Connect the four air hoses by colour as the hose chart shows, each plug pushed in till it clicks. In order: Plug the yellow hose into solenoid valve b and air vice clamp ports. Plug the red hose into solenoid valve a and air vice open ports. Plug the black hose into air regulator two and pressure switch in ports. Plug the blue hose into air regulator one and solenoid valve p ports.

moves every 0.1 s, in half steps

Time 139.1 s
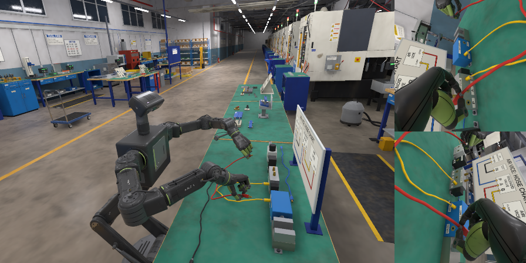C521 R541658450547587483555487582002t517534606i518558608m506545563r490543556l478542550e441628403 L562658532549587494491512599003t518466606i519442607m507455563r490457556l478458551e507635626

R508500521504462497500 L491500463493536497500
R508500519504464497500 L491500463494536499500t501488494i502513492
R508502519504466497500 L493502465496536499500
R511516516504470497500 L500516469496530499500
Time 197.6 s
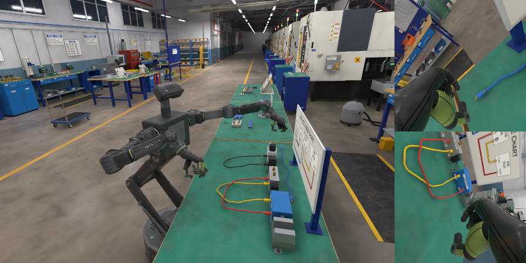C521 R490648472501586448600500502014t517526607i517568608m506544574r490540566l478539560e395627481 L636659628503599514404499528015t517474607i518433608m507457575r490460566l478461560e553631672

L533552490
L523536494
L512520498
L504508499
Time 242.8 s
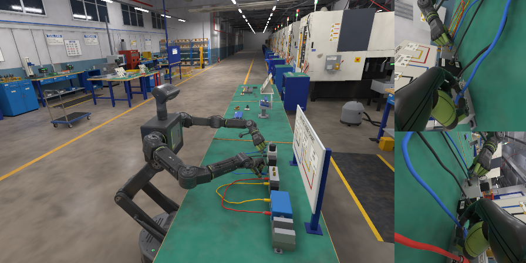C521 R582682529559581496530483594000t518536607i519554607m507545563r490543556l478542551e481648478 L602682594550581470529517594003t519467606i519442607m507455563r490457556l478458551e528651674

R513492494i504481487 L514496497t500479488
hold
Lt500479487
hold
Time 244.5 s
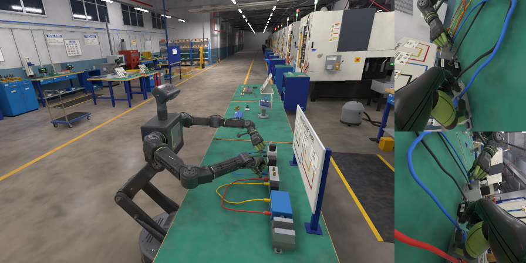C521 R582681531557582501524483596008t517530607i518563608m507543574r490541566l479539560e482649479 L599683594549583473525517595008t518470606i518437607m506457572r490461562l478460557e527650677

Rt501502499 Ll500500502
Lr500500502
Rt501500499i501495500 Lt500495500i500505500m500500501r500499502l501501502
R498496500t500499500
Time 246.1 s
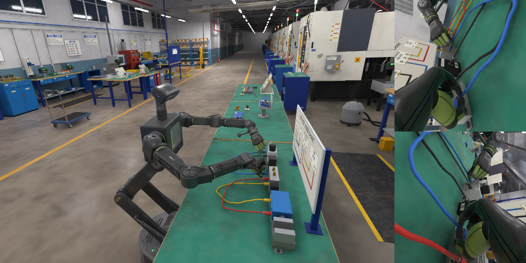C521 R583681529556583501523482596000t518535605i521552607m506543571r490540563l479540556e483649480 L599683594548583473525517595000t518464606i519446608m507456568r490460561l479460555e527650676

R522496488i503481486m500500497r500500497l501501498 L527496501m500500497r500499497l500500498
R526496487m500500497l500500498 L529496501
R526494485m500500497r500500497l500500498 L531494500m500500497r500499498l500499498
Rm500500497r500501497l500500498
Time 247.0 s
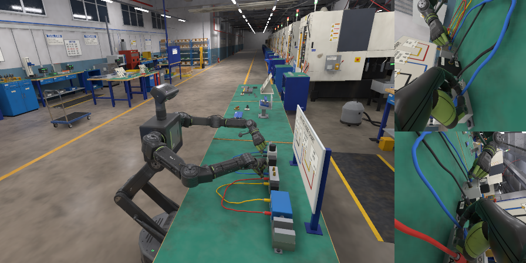C521 R584681529556583502523483596000t518536605i520552607m506543563r490541557l478541551e485650482 L601683594548583472526517595000t519463605i519446608m507455563r490458556l478458551e528650673

R508496497 L511494502
R500496500 L502496502
R494496503e494490491 L496496503
R494496503 L494496503
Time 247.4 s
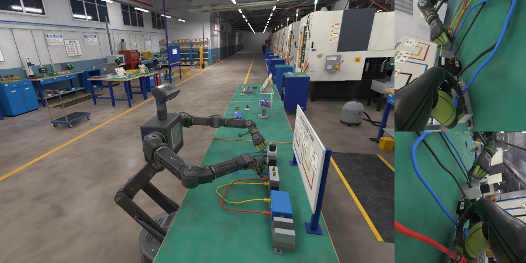C521 R584682529556583501524483596000t518536606i519552607m506545563r490542556l478542551e483649480 L601683594549583473525517595000t519463605i519446608m507455563r490457556l478458551e528650675

R494496503 L492496501
Lt501482489i504519487
Rt502519489i504482487r499501499 Lt501486492i503515490m500499499r500499499l500500499
Rt502515492i503485490m500500499 Lt500490495i502511493m500499498l500499499
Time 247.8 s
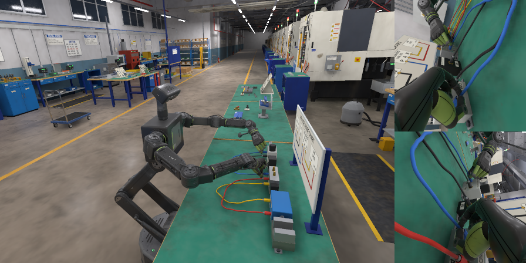C521 R584682529557582501524483596000t518535606i519551607m506545563r490542556l478542551e483648479 L601683594549583473525517595000t519463606i519446609m507455563r490457556l478458551e527650676

Rt501511494i502489493 Li502511493m500500499
Rt501511494r500501499 Ll501500500
Rt501505498i501497496m500499502r500500502l500499501 Lt500495497i501504495m500501503r500501502l501502502
Rt499494500i498512500m500498507r500499504l501498505 Lt499506501i498490499m500500507r500502506l502503504
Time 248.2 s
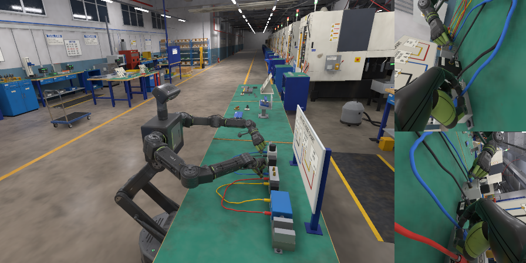C521 R584681529557582501524483596000t518535606i520552608m506545563r490543556l478541551e483648479 L601682594549583473525517595000t518463606i520445608m507455563r490457556l478459551e527650676

Rt499487500i498519500m500499507r500499507l501498506 Lt498515500i497481499m500500509r500503508l501503509
Rt499486501i497522500m500498508r500499505 L496498501t498517501i496480500m500499507r500501505
Rt499489501i498513500m500500506 Lt499512501i498488500m500500505
Rm500500505r500500502l500500502 Lt499505500i499496500m500501504r500500502
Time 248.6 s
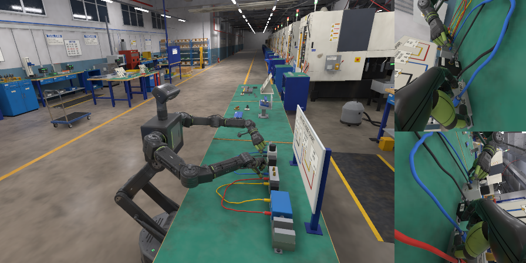C521 R583681530557582501523482596020t517523607i517574607m506543572r490542562l478540556e483648479 L600682595549583473525517595024t516479607i516426608m507455572r490459563l479461559e527650676

Rt499494499r500500502
Rr500500502l500500502 Lr500500502
R499498494t499494499 Lr500500502
Rr500499501
R499496494t500494500r500499501l501500501 L498496498
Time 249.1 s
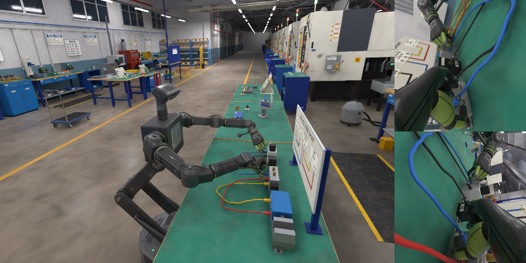C521 R583681531556583501524483596024t517520606i516574608m506543574r490541565l478540559e483648480 L600683595549583473525517595025t516481606i516425608m507456574r490460566l479461560e527650676

R497494494 L496494499
R493488495r500499501 L492486501
R485478497 L487478505
R473460499 L475462509
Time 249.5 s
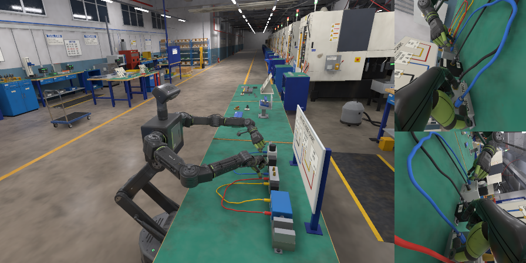C521 R581678530557582501524483596028t517516607i516574608m506543574r490540566l479540560e482647478 L599680595549583473525517595025t516481606i516425608m507456574r490460566l479461560e526649678

R462444503t500498499 L463444511
R453432509t500502499 L454430515e485466537
R445426508t500503499 L447426520
R440428503 L446428526
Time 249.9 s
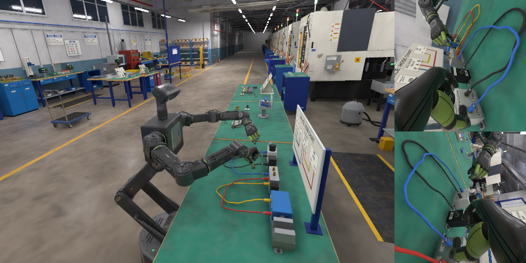C521 R572665532557582501524483596026t517518606i516574608m506543574r490540566l479540560e477641473 L590667599549583473525517595025t516481606i516425608m507456574r490460566l479461560e523643686

R438432495t500501500 L447434534
R436440485e458472471 L449440544
R434448476e452470470 L453448552
R434452472t499500500 L453452555
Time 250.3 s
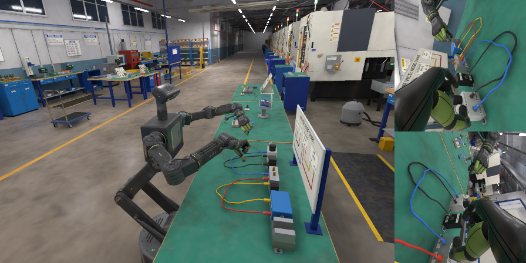C521 R556651528557582501524483596025t517519606i516574608m506543574r490540566l479540560e467634466 L578652610549583473524517595025t516481606i516425608m507456574r490460566l479461560e516638696

R434454472 L455454555
R440458474 L459460550
R449464477 L465466543
R463474485 L475474529
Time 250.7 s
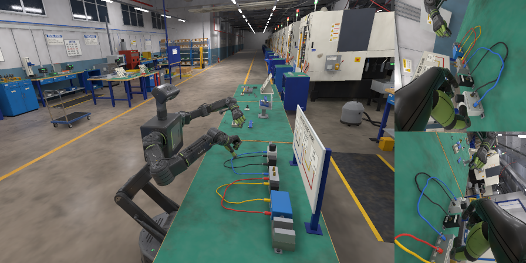C521 R545643523557582501524483596025t516519606i516574608m506543574r490540566l479540560e455631461 L570645619549583472525517595025t516481606i516425608m507456574r490460566l479461560e507635704

R476484490 L485484517
L494492509
L496496503
hold
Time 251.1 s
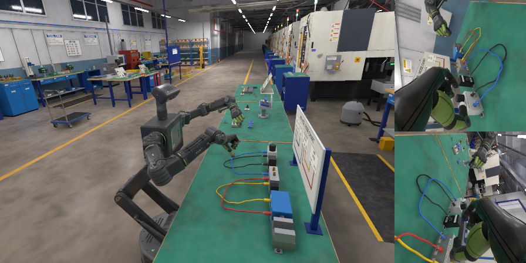C521 R542642522557582501524483596025t516519606i516574608m506543574r490540566l479540560e453631460 L568643622549583472525517595025t516481606i516425608m507456574r490460566l479461560e505634706

hold
hold
hold
hold
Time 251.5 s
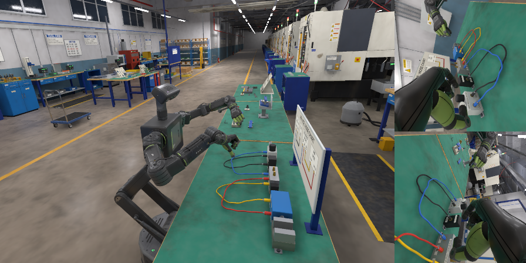C521 R542642522557582501524483596025t516519606i516574608m506543574r490540566l479540560e453631460 L568643622549583472525517595025t516481606i516425608m507456574r490460566l479461560e505634706

hold
hold
hold
hold
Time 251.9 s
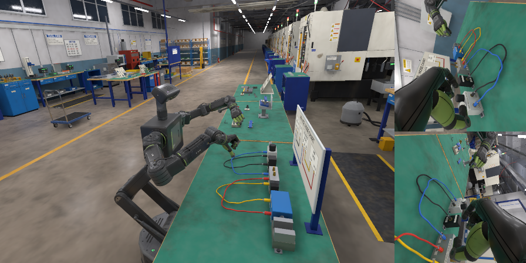C521 R542642522557582501524483596025t516519606i516574608m506543574r490540566l479540560e453631460 L568643622549583472525517595025t516481606i516425608m507456574r490460566l479461560e505634706

done
